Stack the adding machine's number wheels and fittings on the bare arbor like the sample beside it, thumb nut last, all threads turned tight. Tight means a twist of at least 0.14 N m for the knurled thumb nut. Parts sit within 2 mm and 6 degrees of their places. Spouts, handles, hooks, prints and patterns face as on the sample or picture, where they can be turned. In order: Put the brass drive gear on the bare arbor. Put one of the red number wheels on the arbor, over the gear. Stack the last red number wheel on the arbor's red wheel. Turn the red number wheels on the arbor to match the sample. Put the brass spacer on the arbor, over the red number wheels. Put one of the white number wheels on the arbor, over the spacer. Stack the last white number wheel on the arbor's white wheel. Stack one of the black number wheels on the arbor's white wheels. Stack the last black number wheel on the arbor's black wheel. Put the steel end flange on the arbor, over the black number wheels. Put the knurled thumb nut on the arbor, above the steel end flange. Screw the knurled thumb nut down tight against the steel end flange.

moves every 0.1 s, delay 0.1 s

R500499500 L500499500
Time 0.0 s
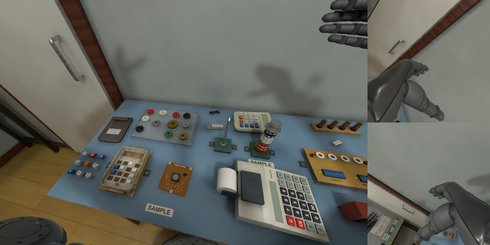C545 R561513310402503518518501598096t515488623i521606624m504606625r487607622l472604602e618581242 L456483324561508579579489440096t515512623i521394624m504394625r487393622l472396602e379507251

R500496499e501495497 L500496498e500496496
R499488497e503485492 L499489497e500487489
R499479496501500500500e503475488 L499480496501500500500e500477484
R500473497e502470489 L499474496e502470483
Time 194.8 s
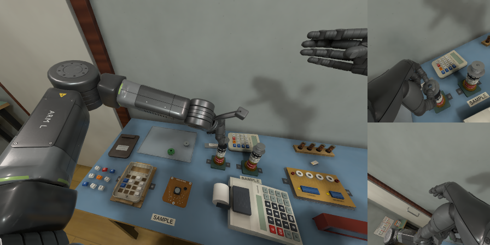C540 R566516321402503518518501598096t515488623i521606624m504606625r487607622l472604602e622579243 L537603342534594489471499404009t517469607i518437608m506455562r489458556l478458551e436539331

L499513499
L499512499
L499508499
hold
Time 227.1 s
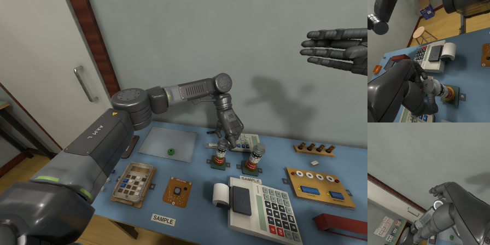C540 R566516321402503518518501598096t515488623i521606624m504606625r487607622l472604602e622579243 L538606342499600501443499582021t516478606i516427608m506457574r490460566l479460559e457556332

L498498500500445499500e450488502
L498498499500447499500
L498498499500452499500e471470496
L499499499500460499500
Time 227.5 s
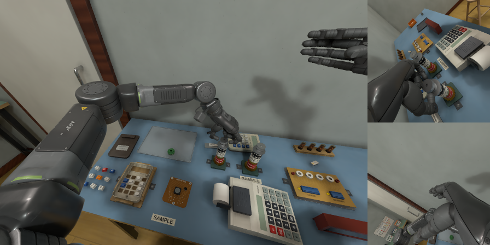C540 R566516321402503518518501598096t515488623i521606624m504606625r487607622l472604602e622579243 L537606342499600500402499520021t516478606i516427608m506457574r490460566l479460559e440548332

L499499499500465499500
L499499499500466499500e501468494
L499498499500466499500
L499498498500467500500e506489498
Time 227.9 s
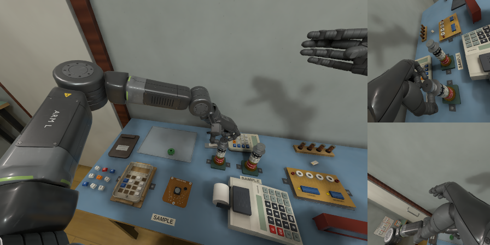C540 R566517321402503518518501598096t515488623i521606624m504606625r487607622l472604602e622579243 L537606342500600500405500470021t516478606i516427608m506457574r490460566l479460559e439535330

L498500498499466500500e506509503
L498500500500462500500
L499497501501457500500
L499500499500453500500
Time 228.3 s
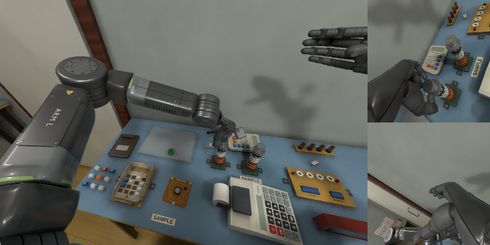C540 R566516321402503518518501598096t515488623i521606624m504606625r487607622l472604602e622579243 L537606342500600500434499425021t516478606i516427608m506457574r490460566l479460559e444536331

L500499499500449500500
L500499498500446500500e549497496
L499499498500445501500
L499499498500445501500
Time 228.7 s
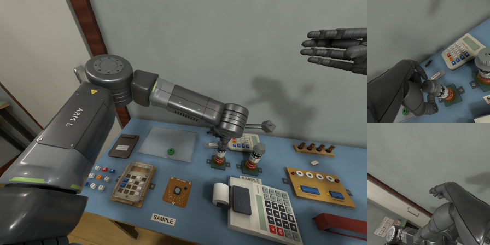C540 R566516321402503518518501598096t515488623i521606624m504606625r487607622l472604602e622579243 L537606342501600500505500400021t516478606i516427608m506457574r490460566l479460559e462536330

L499500498500446501500e545509491
L498500498500446501500
L499499498500446500500e539510488
L500499498500446500500
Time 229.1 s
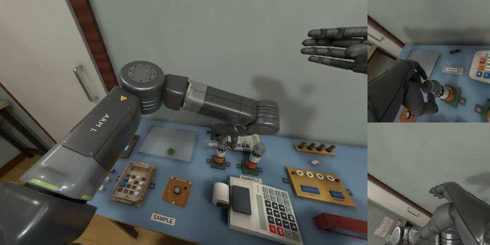C540 R566516321402503518518501598096t515488623i521606624m504606625r487607622l472604602e622579244 L537606341501600500574500433021t516478606i516427608m506457574r490460566l479460559e479540325

L499499499500446500500
L499500498499460500500e521513492
L499499499500481500500
hold
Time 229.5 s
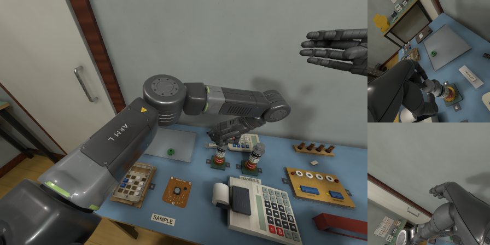C540 R566517321402503518518501598096t515488623i521606624m504606625r487607622l472604602e622579243 L537606341500600500599500484021t516478606i516427608m506457574r490460566l479460559e487545322

hold
Li500501500
Lt501494500i501507500
Lt501488500i501512500
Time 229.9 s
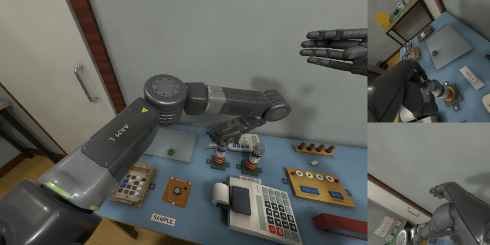C540 R566516321402503518518501598096t515488623i521606624m504606625r487607622l472604602e622579244 L537606341500600500599500483019t517477606i517430608m506457574r490460566l479460559e487545322

Li501510500
Lt500499500i500501499
Lt500499498i501505496m500500499r500500499l500500499
Lt501494496i502510494m500500497r500500497l500500497
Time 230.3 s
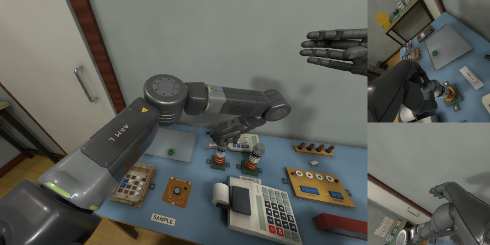C540 R566517321402503518518501598096t515488623i521606624m504606625r487607622l472604602e622579243 L537606341500600500599500483014t517474607i517434608m506457573r490460565l479460559e487545322

Lt501491496i502512494
Li502511495m500500497r500500497l501500498
Lt501489496i502514495m500500497r500500497l501499498
Lm500500497l501499498
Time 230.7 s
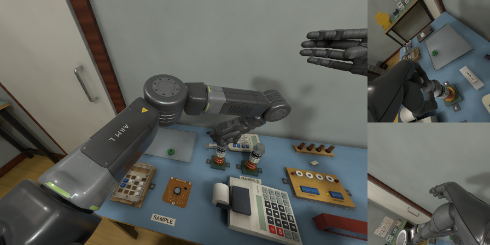C540 R566516321402503518518501598096t515488623i521606624m504606625r487607622l472604602e622579243 L537606341500600500599500483013t517473607i517434608m506457569r490460561l479460555e487545322

L498499500500514500500m500500497r500500497l500500498e493502504
L498499500500536500500m500500497l500500498
L498500501500550499500m500500497r500499497l500500498
L498500501500555499500
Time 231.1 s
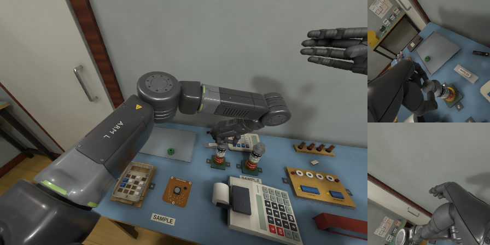C540 R566516321402503518518501598096t515488623i521606624m504606625r487607622l472604602e622579244 L536606341500600500583500444013t517474607i517434609m507457566r491460559l479460553e481542325

L499500501500556500500i503513493m500499498l500499498e464484510
L499500501500556500500m500499498r499499499
L499500501500556500500e457489508
L500500501500555500500
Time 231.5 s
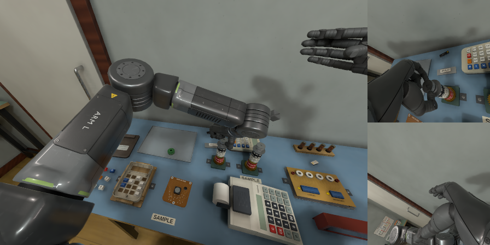C540 R566516321402503518518501598096t515488623i521606624m504606625r487607622l472604602e622579244 L537606342501600500515500401014t517474607i518434608m507456563r490459557l479459551e465537330

L500500500500556500500m500499499r500499499e451499506
L500500500499556500500
L500500500499552500500e458506502
L500500499500547500500
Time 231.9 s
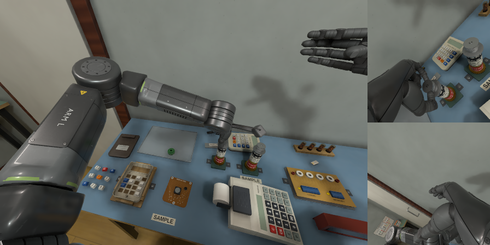C540 R566516321402503518518501598096t515488623i521606624m504606625r487607622l472604602e622579243 L537606342500600499440499420014t518474607i518434608m506455562r490458556l478459551e445537331

Re500499500 L500500499500544500500e476504499
L500500498500539500500
L500500498500536499500
L500500498499535499500
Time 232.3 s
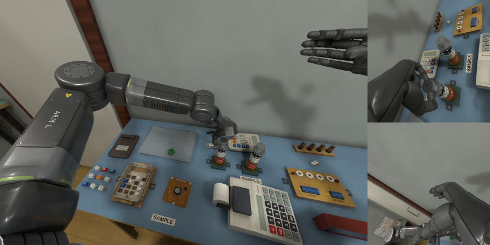C540 R566516321402503518518501598096t515488623i521606624m504606625r487607622l472604602e622579243 L537606342500600500404500473014t518473607i518434608m506455562r490458556l478459551e437540331

L500500498499535500500e500518503
L500500498500535500500
L499500498501536500500
L499500498500540500500e519524504
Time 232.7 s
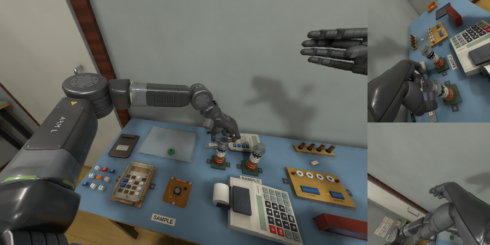C540 R566516321402503518518501598096t515488623i521606624m504606625r487607622l472604602e622579243 L537606342500600500403500523014t518473607i518434608m506455562r490458556l478459551e439549332

L499500498500546500500
L499500498500551500500
L499500498500553500500e552510499
L499500498500555500500
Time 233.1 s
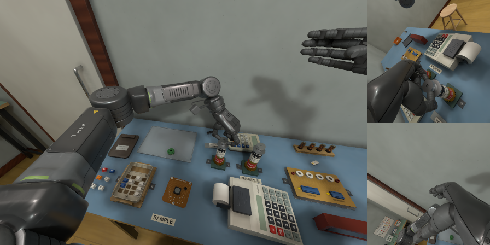C540 R566516321402503518518501598096t515488623i521606624m504606625r487607622l472604602e622579243 L538606342500600499444500583014t518473607i518434608m506455562r490458556l478459551e454556333

L499500498501556500500
L498500498501557500500e564497484
L498500498501557500500
L498500499501546501500
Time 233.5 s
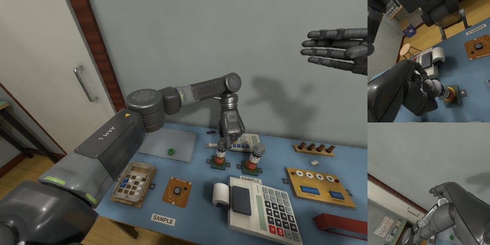C540 R566516321402503518518501598096t515488623i521606624m504606625r487607622l472604602e622579243 L538606341501600500512500599014t518473607i518434608m506455562r490458556l478459551e479556327

L498499499501524501500
hold
L498499500501501500500
hold
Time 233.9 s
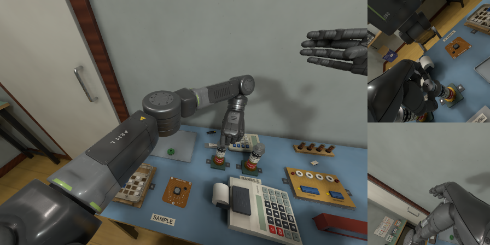C540 R566516321402503518518501598096t515488623i521606624m504606625r487607622l472604602e622579243 L538606341500600500533500594014t518473607i518434608m506455562r490458556l478459551e485555324

hold
Lt500494497i500507497
Lt500499500i500501500
Lt500501500i500499500
Lt500502500i501499500
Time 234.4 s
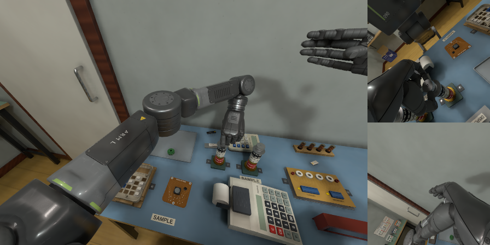C540 R566516321402503518518501598096t515488623i521606624m504606625r487607622l472604602e622579243 L538606341500600500533500594015t518474607i518433609m506455562r490458556l478459551e485555324

Lt500503500i500498500
Lt500503500i500498500
Lt499504500i499495499m500501504r500501502l500501502
Lt499502500i499496499m500501506r500502506l500502505
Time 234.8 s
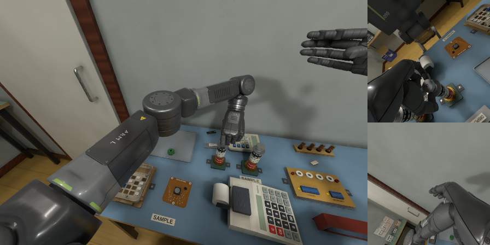C540 R566516321402503518518501598096t515488623i521606624m504606625r487607622l472604602e622579243 L538606341500600500533500594020t518478607i518430608m506455563r490458557l478459551e485555324

Li499498499m500500506l500501504
Lm500500506
L498499499500497500500m500501505r500500502l500500502
L498499499500490500500m500501504r500500502
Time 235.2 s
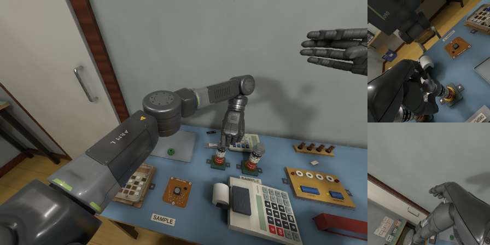C540 R566516321402503518518501598096t515488623i521606624m504606625r487607622l472604602e622579243 L537606341500600500532500595022t517479607i517428607m506456572r490460562l478460556e484555324

L499499500500477500500r500500502
L499499501500461500500r500500502l501500502e464501514
L498499501500450500500m500500501r500500502
L497498500500446499500r500500502
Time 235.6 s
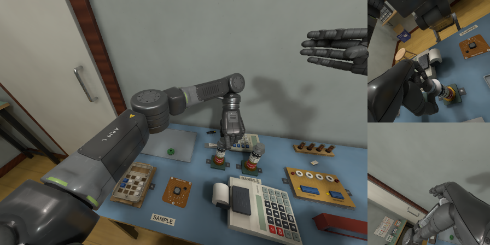C540 R566516321402503518518501598096t515488623i521606624m504606625r487607622l472604602e622579243 L537606342499600501482499598022t517479607i517428607m506457574r490460565l479460558e470556330

L498498499500446499500l500500501e440499511
L499498500500445499500
L499498500500445499500l500501501e448489502
L498499500500447499500
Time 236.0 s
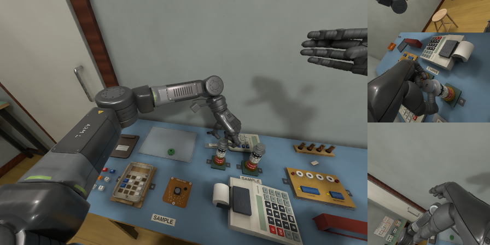C540 R566516321402503518518501598096t515488623i521606624m504606625r487607622l472604602e622579243 L538606342499600500417499556022t517479607i517428607m506457574r490460566l478461559e447554333

L498499499500451499500e467470496
L499499499500458499500
L499498499500463499500
L499499499500466499500e500465493
